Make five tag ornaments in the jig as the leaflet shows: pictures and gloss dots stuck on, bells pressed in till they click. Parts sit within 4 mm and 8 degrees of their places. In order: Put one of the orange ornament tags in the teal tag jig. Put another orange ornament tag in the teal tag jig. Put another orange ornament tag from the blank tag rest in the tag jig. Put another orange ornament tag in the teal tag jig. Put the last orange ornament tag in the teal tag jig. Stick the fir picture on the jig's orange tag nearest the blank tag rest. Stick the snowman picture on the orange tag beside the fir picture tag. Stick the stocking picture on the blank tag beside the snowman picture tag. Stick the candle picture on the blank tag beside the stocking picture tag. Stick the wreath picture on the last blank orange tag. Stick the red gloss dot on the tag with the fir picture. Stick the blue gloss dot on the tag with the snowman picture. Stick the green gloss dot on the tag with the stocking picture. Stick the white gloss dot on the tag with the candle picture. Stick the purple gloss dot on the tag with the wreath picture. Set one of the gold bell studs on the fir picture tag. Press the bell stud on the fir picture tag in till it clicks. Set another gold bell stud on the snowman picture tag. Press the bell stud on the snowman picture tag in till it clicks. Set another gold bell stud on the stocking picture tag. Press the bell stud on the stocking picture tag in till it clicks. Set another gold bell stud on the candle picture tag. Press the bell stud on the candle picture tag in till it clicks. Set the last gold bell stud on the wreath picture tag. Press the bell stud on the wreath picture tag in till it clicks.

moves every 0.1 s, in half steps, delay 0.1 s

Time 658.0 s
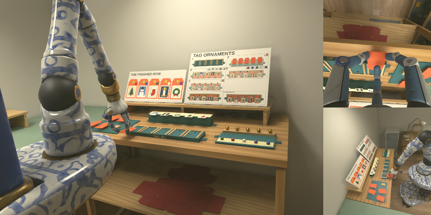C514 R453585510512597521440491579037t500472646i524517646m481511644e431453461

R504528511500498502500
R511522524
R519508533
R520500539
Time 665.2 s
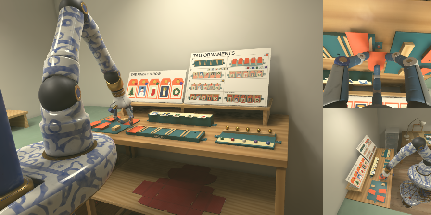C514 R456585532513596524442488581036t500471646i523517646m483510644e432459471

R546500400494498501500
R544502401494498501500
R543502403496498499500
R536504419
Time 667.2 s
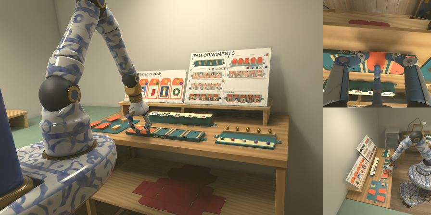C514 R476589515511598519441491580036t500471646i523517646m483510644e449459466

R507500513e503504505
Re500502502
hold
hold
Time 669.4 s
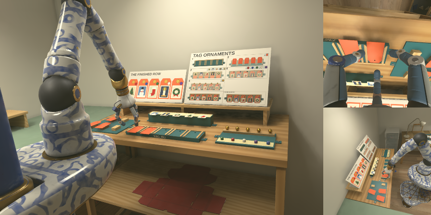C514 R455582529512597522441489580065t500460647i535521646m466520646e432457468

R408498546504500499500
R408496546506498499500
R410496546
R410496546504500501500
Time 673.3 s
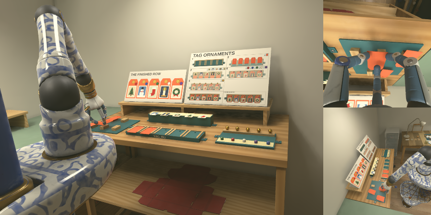C514 R422584544513595528440485579037t500472646i524518646m482510644e410464473

R588500432496500501500
R589502430496500499500
R589502430496500499500
R589500430496500499500
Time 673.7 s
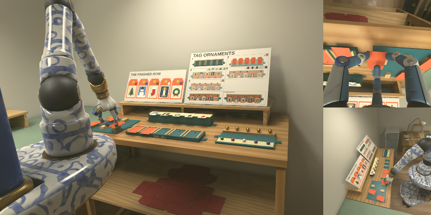C514 R441585530513596526440487579037t500472646i524518646m482510644e423457468

R587500430496500501500
R589500430496502501500
R591500429494502499500
R589500430
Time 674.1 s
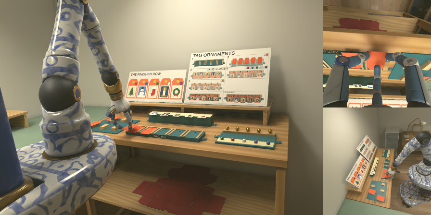C514 R460585514512596523440489579037t500472646i524518646m482510644e437453462

R587500430496500501500
R589502430496500501500
R588502432
R574504443498502498500
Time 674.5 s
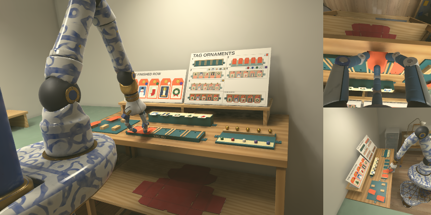C514 R478585500512597521440490579037t500472646i523518646m482510644e452452453

R556504455
R530502477
R510500492
hold
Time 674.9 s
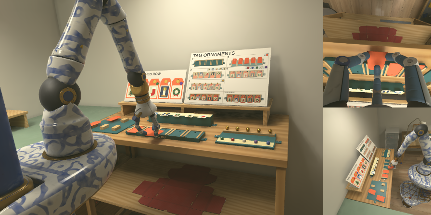C514 R486585494513597521441491580037t500472646i523518646m482510644e457452449

hold
R503514505500496502500
R507526513501494504500
R515522523
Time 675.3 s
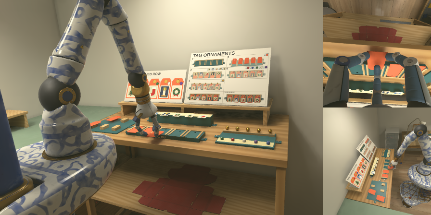C514 R487588495511597521439490579037t500472646i523518646m482510644e461454451

R519508533
R519500539
R521500541e505512522
R518500535e504510520
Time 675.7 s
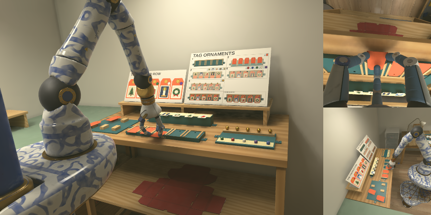C514 R491589502510597521439490578037t500472646i523518646m482510644e463458455

R514500528e505510513
R513498522e504508509
R510500520e504508509
R507500515e502504508
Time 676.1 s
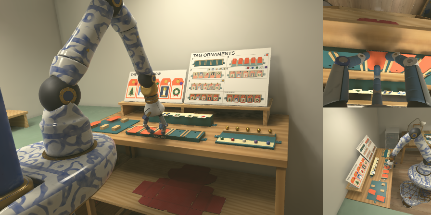C514 R494589508510597521439489578037t500472646i523518646m482510644e464459457

Re500502502
hold
hold
Ri495494498m499500500
R503498503t500501500i499496499m496502501
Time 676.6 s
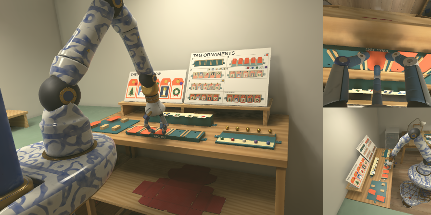C514 R494589508510597521439490579037t500471646i524517646m482510644e464460458

R503500505t500494500i506500500m489507502
R504500507t500489500i510503500m485509502
Rt500489501i510505501m487508502
R500500502t500494501
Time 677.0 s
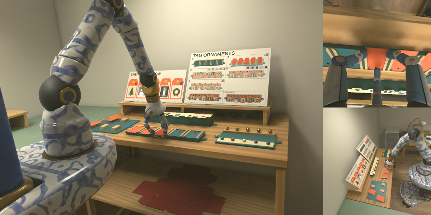C514 R495589509510597521439489578058t500462646i531518646m469518646e465460458

Rt500498500
hold
hold
hold
R497476503
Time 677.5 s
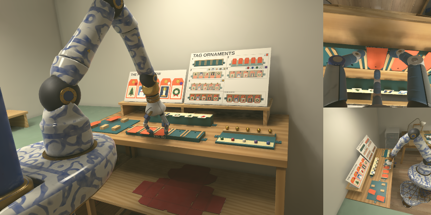C514 R495590510510597521439489578065t500460646i535521647m465520647e465460458

R488456511
R463464537502504500500i499500500
R438484562502508500500
R423494578502508500500
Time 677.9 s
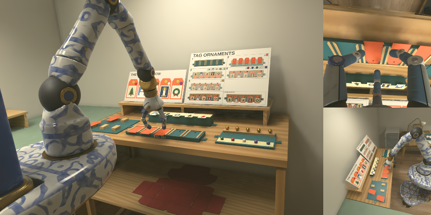C514 R489583515511597522440489580065t500460646i535521647m465520647e457457460

R419496579502508500500
R420498576504508499500
R420498576504508499500
R420498576502508500500e430518544
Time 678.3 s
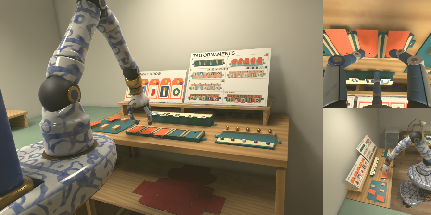C514 R472583532513597523445488583065t500460646i535521647m465520647e444460470

R420496576502508500500e429522542
R419496579503508497500e435526538
R423498578503508497500e442530535
R421498578504508499500e442536535
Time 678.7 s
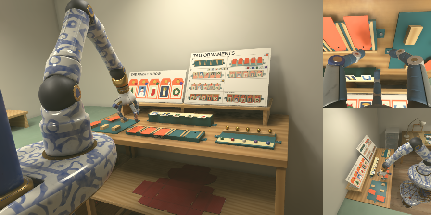C514 R455582548515596523450487586065t500460646i535521647m465520647e430466478

R420498576504508499500e445538532
R420496576504508499500e447542532
R420496576504508499500
R422498576504508499500
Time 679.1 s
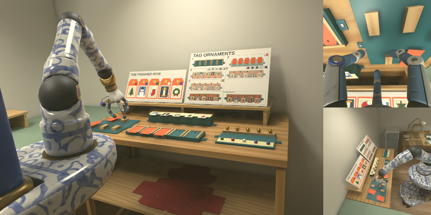C514 R438581565517596523456486589065t500460646i535521647m465520647e418475486

R422498576504508499500
R436498563504506499500
R451498547502504500500
R473498526502502500500
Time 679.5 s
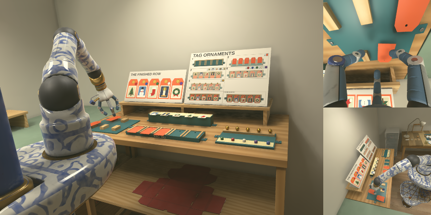C514 R423581580519595524461485591065t500460646i535521647m465520647e411487492

hold
hold
hold
R500522500
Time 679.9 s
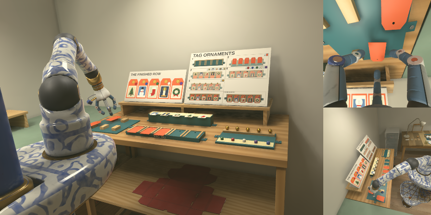C514 R421581582519595524461485591065t500460646i535521647m465520647e411488492

R500542500500498500500
R500544502
R500530500
R500516498
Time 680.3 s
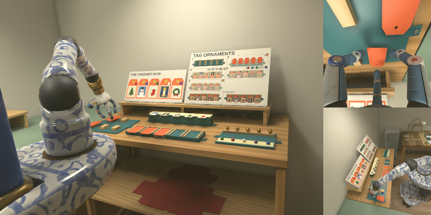C514 R420589582519595524461485591065t500460646i535521647m465520647e410492494

hold
hold
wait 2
Rt500502501i497498500m503498500
Rt500508501i493495500m508495500
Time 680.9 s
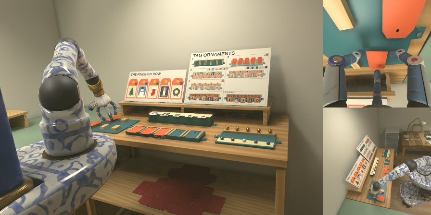C514 R420590582519595524461485591064t500460647i534520647m466520647e410493494

Rt500512500i489493500m511493500
Rt500502499i498498499m503498499
Rt500506498i493496498m507496498
Rt500505500i496498500m503498500
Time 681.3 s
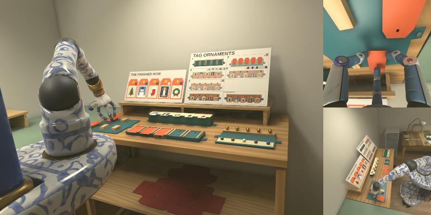C514 R420590582519595524461485591046t500468646i527515646m474515646e410493494

Rt500503499i496498499m504498499
Rt500506499i493495498m506497498
Rt500506498i493494497m506496498
hold
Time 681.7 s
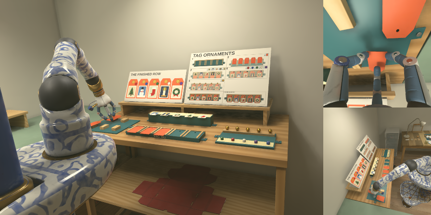C514 R420590582519595524461485591039t500470647i524517646m481511645e410493494

Rm502499499
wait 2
R500498500
R500494500
R503478497
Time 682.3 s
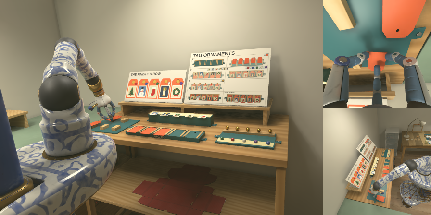C514 R420590582519595524461485591036t500470647i523517646m483510644e410492494

R510466490
R533474462500496500500
R556488435498494500500
R569496420496494501500
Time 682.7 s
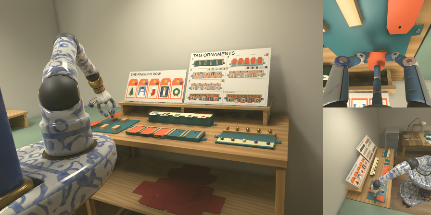C514 R425585577519595525459485590036t500470647i523517646m483510644e413482490

R572498415496494501500
R573500413496494501500
R572500415496494501500
R572500415496494501500
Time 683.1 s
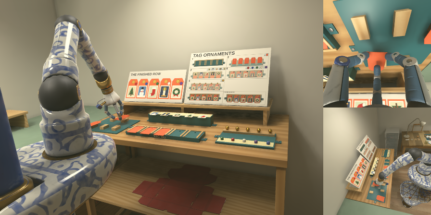C514 R440584558517596524455486588036t500470647i523517646m483510644e422469482

R574500415496494501500
R574500415496494501500
R574502415496494501500
R572502415496494499500
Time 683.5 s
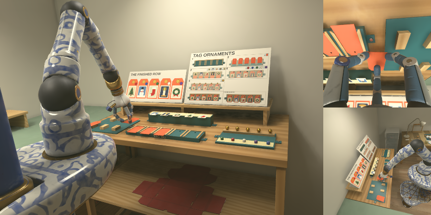C514 R456584540515596523450487586036t500470647i523517646m483510644e434461473

R572500415496494499500
R572500415496494501500
R572500417496494501500
R574500415496494501500
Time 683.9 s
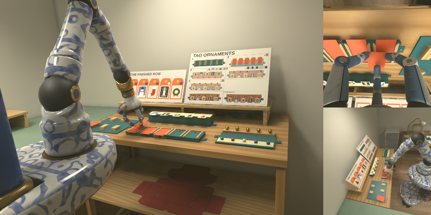C514 R471585522514596522446489584036t500470647i523517646m483510644e446456464

R571500413498494500500
R572500415498494500500
R572500417496494501500
R572502415496496501500
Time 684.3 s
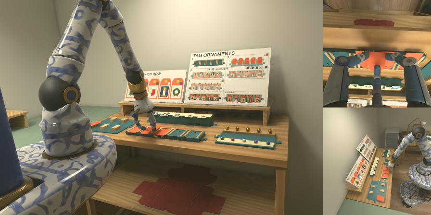C514 R487585503513597522442490581036t500470647i523517646m483510644e459454452

R570504418498496500500
R561504430
R546502447
R524502470
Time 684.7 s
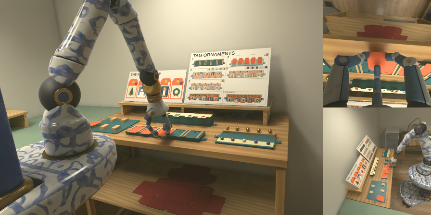C514 R501585487512597521440490580036t500470647i523517646m483510644e468454441

hold
hold
hold
R505512503496504501500
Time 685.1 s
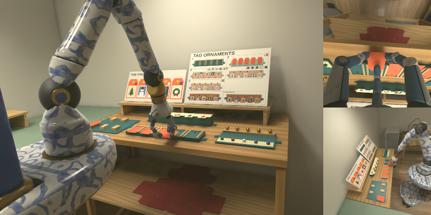C514 R502586485512597521440490580036t500470647i523517646m483510644e469454440

R508524510494508501500
R513520524
R517508533498502500500
R520500539
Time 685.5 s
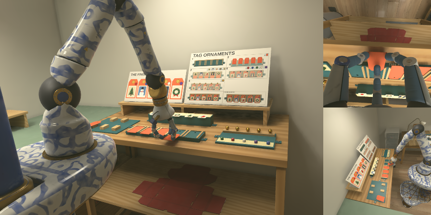C514 R505589488512598518443492582036t500470647i523517646m483510644e471458446

R520498539
R517500533
R514500528
R513500524
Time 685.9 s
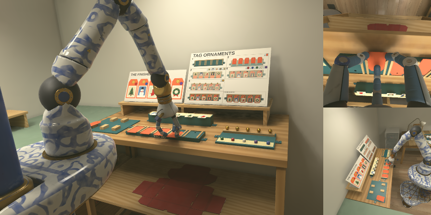C514 R509589496512598517443492582036t500470647i523517646m483510644e473461450

R511500522
hold
hold
R502498502
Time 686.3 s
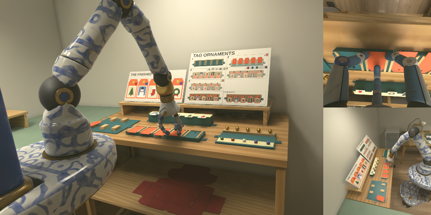C514 R510589499512598517443492582037t500470647i523516646m483510644e473462451

hold
hold
Rt500502499i498497499m496502501e493500508
R503500503t500495500i506501500m488507503
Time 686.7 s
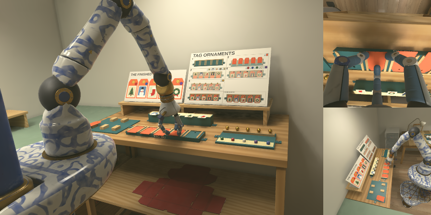C514 R510589499512598517444492582037t500470647i524516646m482511644e473462452

R501500506t500490500i511504501m484509503
R503500503i511505501m486508502
R503500503t500494500i508504500
Ri503502500
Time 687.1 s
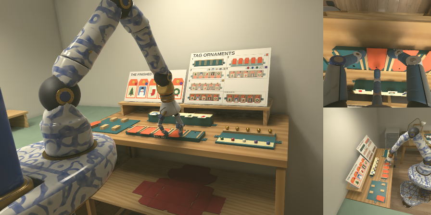C514 R511589501512598518443492582063t500460647i534520647m466520647e473462453

hold
hold
R495476503
R484456510
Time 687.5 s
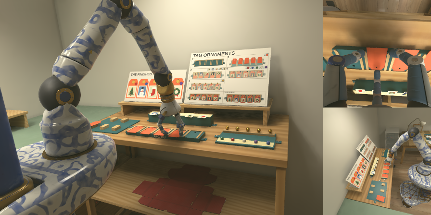C514 R511588501512598517443492582066t500459647i535521647m465520647e472461452

R450464525502502500500
R419486542502504500500
R403496551502504500500
R399498554502504500500
